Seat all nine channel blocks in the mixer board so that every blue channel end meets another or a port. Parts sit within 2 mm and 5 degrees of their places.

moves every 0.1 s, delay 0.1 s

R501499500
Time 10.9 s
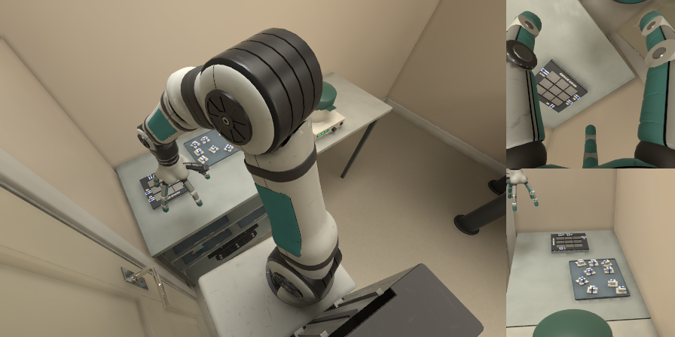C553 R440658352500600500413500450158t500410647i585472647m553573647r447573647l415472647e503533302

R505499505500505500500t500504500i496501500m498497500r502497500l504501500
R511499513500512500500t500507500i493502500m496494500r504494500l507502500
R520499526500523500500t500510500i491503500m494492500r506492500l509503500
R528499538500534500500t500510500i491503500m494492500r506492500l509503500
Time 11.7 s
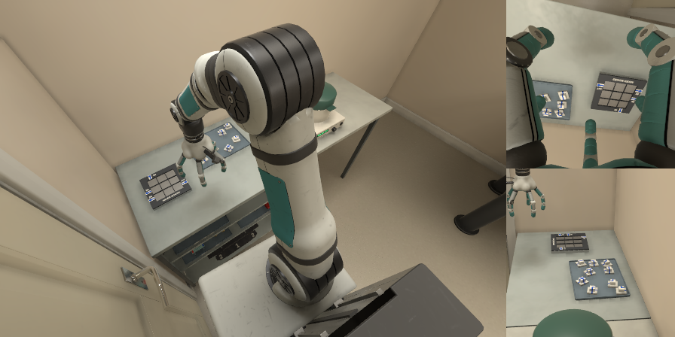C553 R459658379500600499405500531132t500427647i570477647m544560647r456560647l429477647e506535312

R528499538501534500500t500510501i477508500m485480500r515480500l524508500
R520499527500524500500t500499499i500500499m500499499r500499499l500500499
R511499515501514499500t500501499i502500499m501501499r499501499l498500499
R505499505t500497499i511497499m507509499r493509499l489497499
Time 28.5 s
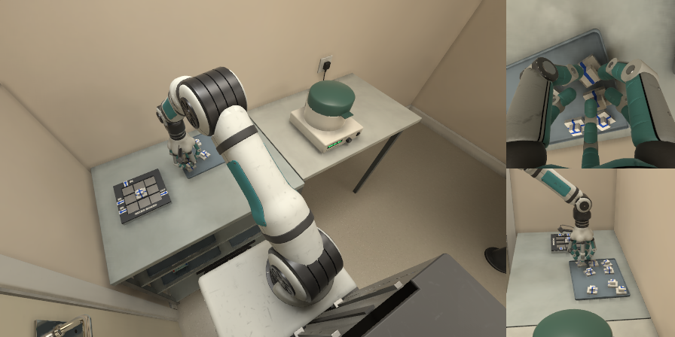C553 R430683400500600500427500569040t500472647i526492647m516522646r484523646l473492647e483561336

R502511498
R502509499t500502500i498501500m500499500r501499500l502500500
R501506499t500506500i495502500m498496500r503496500l505501500
hold
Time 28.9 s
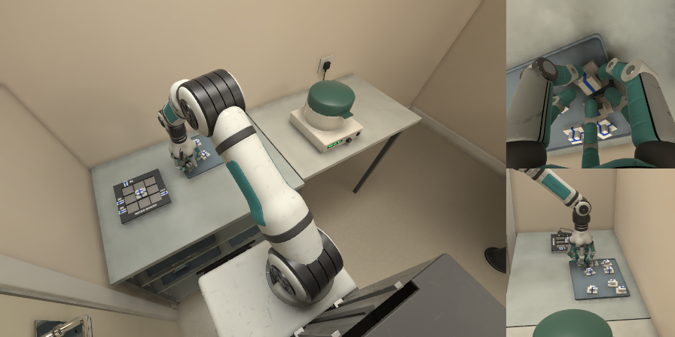C553 R431687400500600500427500569039t500472647i526492647m516522646r484523646l473492647e482562337

Rt500506500i494501500m497496500r503496500l505501500
Rt500506500i494501500m497496500r503496500l505502500
R502499500t500506500i494502500m497496500r503496500l505502500
Rt500506500i494502500m497496500r503496500l505502500
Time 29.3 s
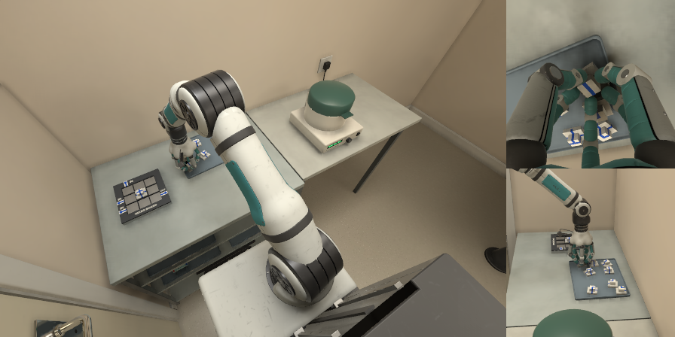C553 R430688400500600500427500569027t500480647i520493647m513518647r487518647l479493647e482563337

Rt500500499i494502500m499500500r500499500l505502500
Rt500504498i495502498m497496498r503495498l505501498
Rt500510494i488504492m492489493r508489493l512504493
Rt500516492i481506487m488483488r512483488l519506488
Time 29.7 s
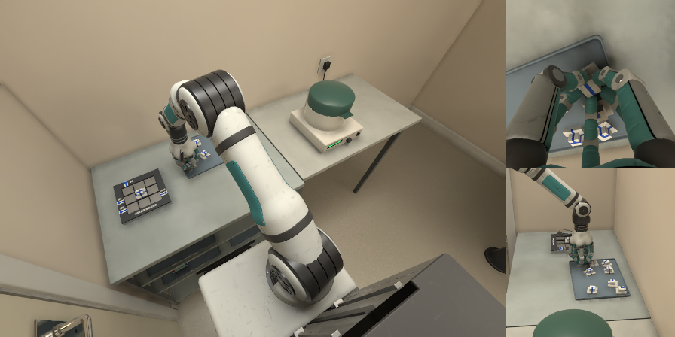C553 R431688400500600500427500569023t500482647i516495648m512517647r489517647l482494648e482563337

R501498500t500517491i479506486m487482487r512481487l521506487
R501490500t500516491m488482488r511482488
R500480499500499500500m489482488
R498469494500495500500
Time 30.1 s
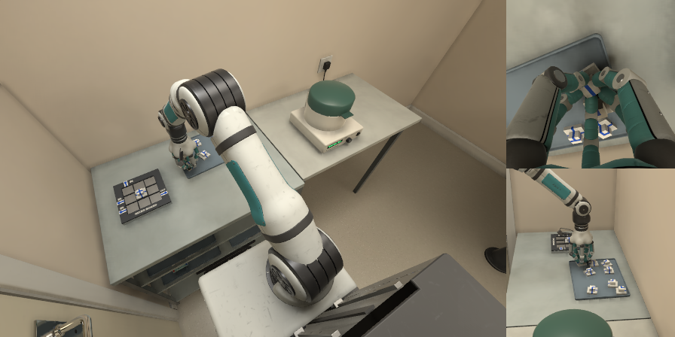C553 R431685400500600500427500569020t500483647i515495646m510516646r490515646l483495647e483562337

R494464487500490500500m490482488
R484471475500477500500
R476484462500465500500
R472493456500460500500
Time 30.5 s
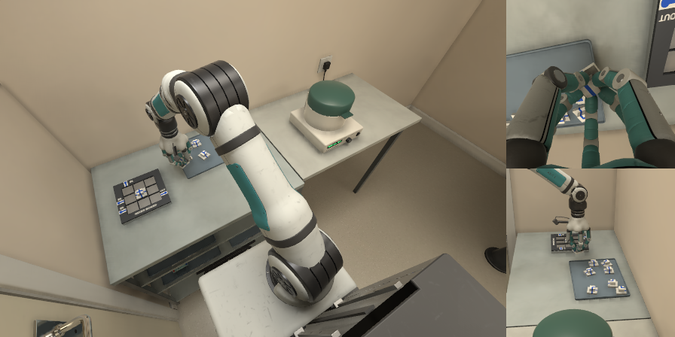C553 R424673389500600500409500541020t500483647i515495646m510516646r490515646l483495647e483554328

R472497456500459500500
R472500456499458500500
R472500456499459500500
R475503459500463500500
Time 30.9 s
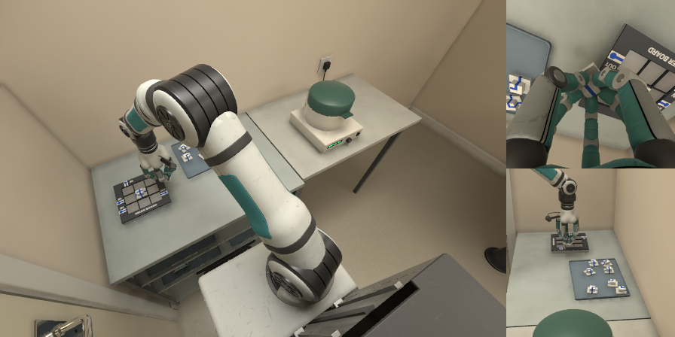C553 R413672373500600500401500488020t500483647i515495646m510516646r490515646l483495647e480552322

R479508465500468501500
R486512478499479501500i480505487m491482489r510482488l521505487
R493513489499489500500
R499508496500496500500
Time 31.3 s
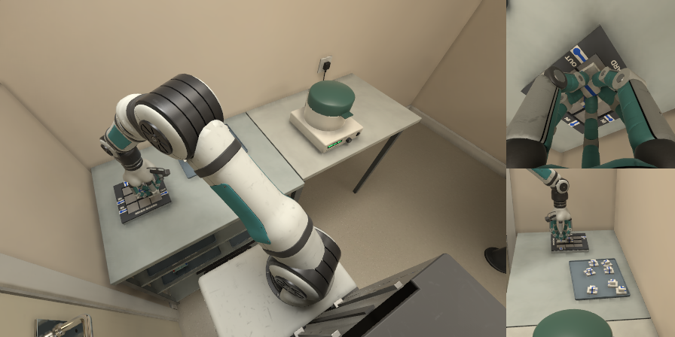C553 R405677360500600500413500450020t500483647i515495646m511515646r490515646l483495647e475553316

R501502498500499501500
hold
hold
R501505500501501499500
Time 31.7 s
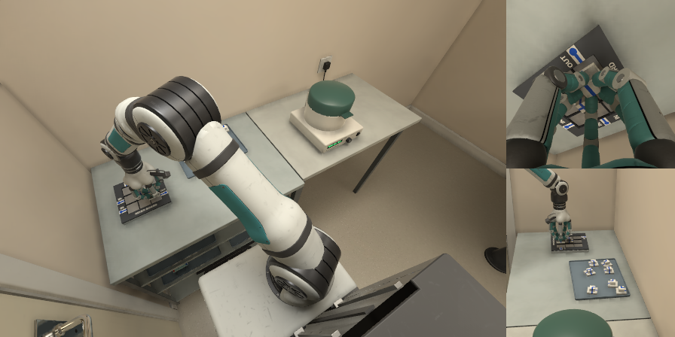C553 R404678359500600500415500448020t500483647i515495646m511515646r490515646l483495646e474554316

R501511500502501499500
R501513499m491482489r509482489
R502510499t500512494i484504491m493486492r507486492l516504491
R501507500t500504498i494501497m498495497r502495497l506501497
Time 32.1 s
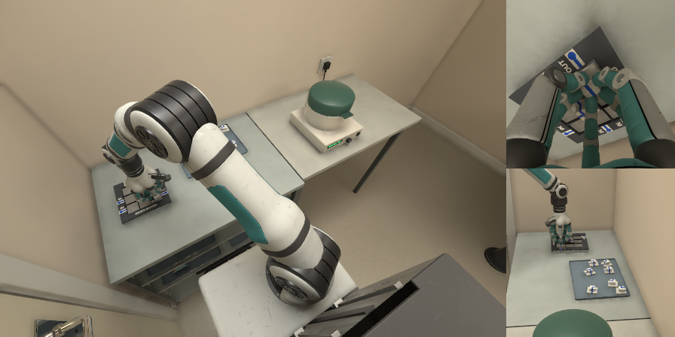C553 R405683359501600501414501449020t500483647i515495647m511515646r490515646l483495647e472556317

R501505500t500499500i501500500m500501500r500501500l499500500
hold
Rm500501500r500501500
R501500500t500499500i500500499m501500500r499500500l500500499
